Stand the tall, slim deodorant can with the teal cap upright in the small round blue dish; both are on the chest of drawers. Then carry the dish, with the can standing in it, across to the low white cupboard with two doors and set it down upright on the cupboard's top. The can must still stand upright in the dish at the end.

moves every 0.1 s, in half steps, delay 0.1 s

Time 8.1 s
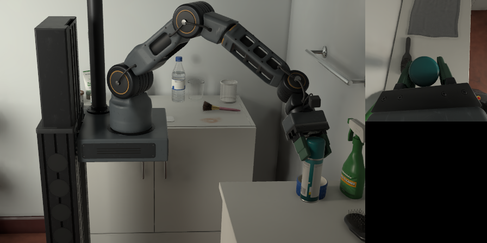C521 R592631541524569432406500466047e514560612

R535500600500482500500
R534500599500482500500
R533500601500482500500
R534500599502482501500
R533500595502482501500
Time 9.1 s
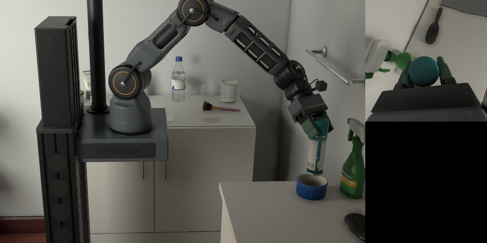C521 R607635585542569441419500442047e515555631

R499516502
R498506499
hold
hold
R500510500
R500526500499500502500
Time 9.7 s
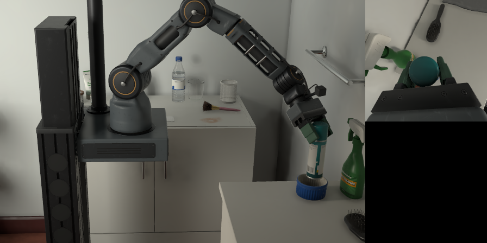C521 R607638586543569442419501441047e517556631

R500544500
R500554500
R499550502
R499534502
R499518502
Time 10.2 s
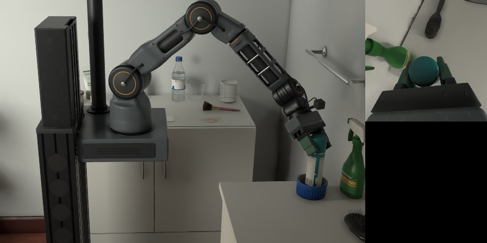C521 R607649586542569441419500441047e521561630

R500508500500500500515
R500502500
hold
hold
hold
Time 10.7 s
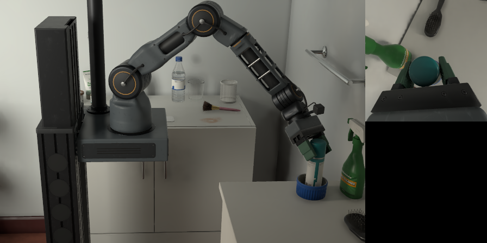C521 R607652586542569441419500441059e523562629

hold
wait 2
R492500508496498498532
R484500517493496495500
R476504531489492491500
R468514539484490487500
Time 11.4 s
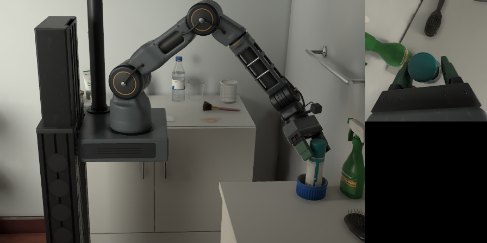C521 R605652587544567440420499440066e522561630

R466534538477488482500
R471552533475488478500
R479566524476490479500
R487564516482490481500
R490550509487492486500
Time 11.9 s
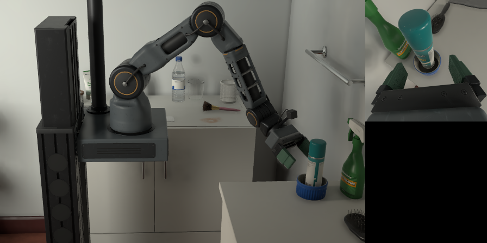C521 R597661596559547434426499433094e526565634

R494532504491496492500
R497516503
hold
hold
hold
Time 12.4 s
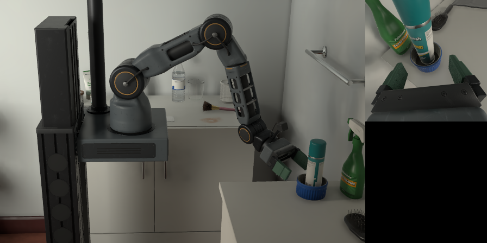C521 R596669597564538433428500430094e531572634

R507504494
R514510487
R523520477501500498500
R528526471
R530526470
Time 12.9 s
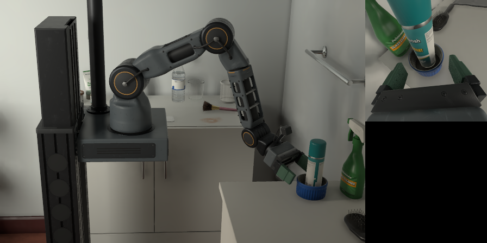C521 R599672594565537433428500430094e532575633

R527522472
R522518479
R515512485
R508506491
hold
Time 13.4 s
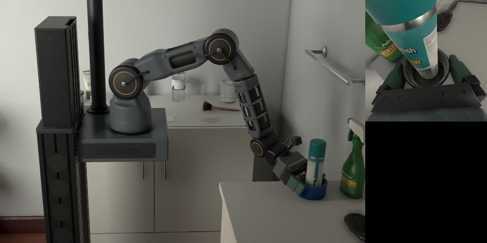C521 R606677588565537433428500430094e535583629

hold
R500500500500500500460
R500500500500500500460
R500500500500500500460
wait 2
R500500500500500500490
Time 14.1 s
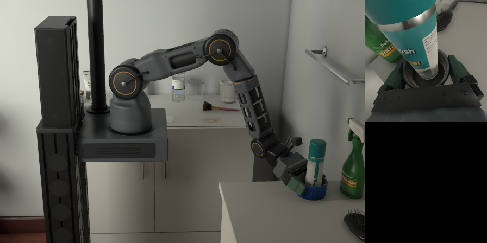C521 R606677588565537434428500430090e535583628

R500500500500500500490
R500500500500500500490
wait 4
R500490500
R500480500
R500462500
R499454502
R500458500
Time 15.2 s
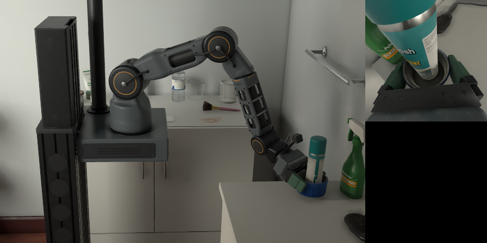C521 R605674588565538434428500430089e534580629

R500470500
R500484500
hold
R500498500
hold
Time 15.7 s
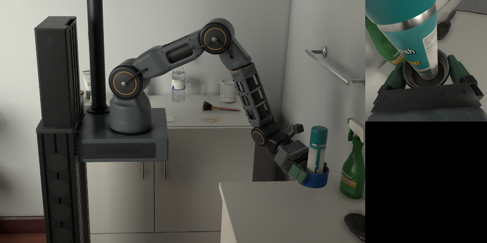C521 R606667588565538434428500430089e532575629

R499498502
R495498511498498499500
R491496522498496499500
R480494541500492500500
R474492561500490500500
R463490580500486500500
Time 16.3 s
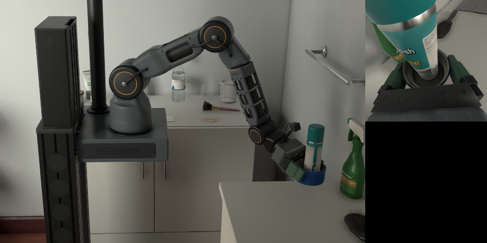C521 R603667593567537435430500428089e531573631

R459488596500482500500
R453488604500482500500
R454490607500482500500
R454492607498480499500
R454490607498478499500
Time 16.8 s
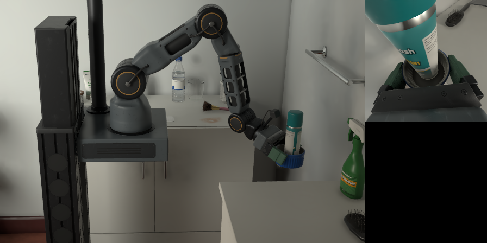C521 R592664617575537446442500419089e527565644

R453490608500478500500
R455492609500478500500
R457496610500476500500
R460496609500476500500
R460498609500474500500
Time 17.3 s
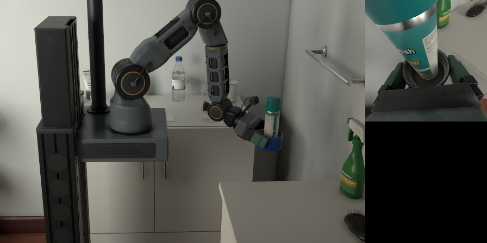C521 R580662646585537462459500409089e521561659

R458498613500472500500
R456500612500472500500
R457500610500472500500
R455500611500470500500
R453498610500470500500
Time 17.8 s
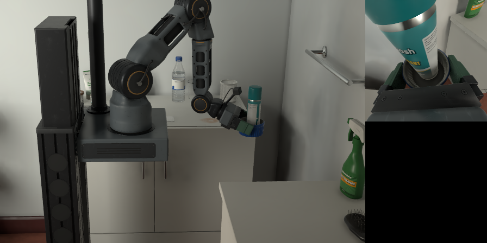C521 R569662675591537483482500402089e512560675

R450498611500470500500
R449500609500470500500
R449500609500470500500
R447500608500472500500
R445500607500472500500
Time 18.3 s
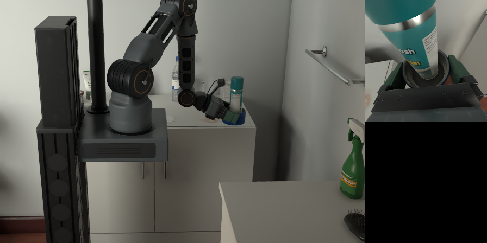C521 R555662703592537508509499400089e501560688

R444500606500472500500
R444502606500472500500
R445502607500474500500
R445504607500476500500
R446508605500478500500
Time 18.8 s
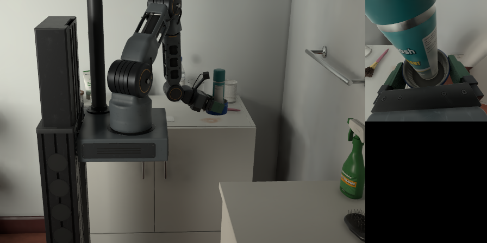C521 R541663731588537530532499405089e489561697

R448510606502478501500
R448510606500478500500
R448510606500480500500
R449512604500480500500
R448514606502480501500
